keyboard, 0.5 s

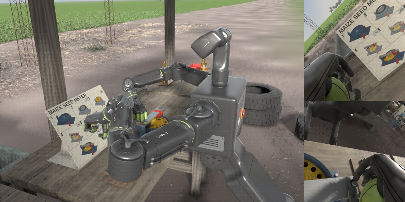R -66 614 1305, 4 100 -7, 48 -9 -87, 5, tips 18 32 106, 19 60 108, 7 43 67, -9 40 59, -21 40 53. L -239 513 991, -25 96 10, 83 26 -49, 15, tips 17 -26 106, 17 -69 108, 6 -43 74, -10 -40 66, -22 -39 60. Base. Camera 714, -1 35 94, 100 2 0

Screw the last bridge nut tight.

R> a2 w4 e53 x5 middle 0 1 -2 ring 0 1 -2 little -1 1 -2 L> d1 w1
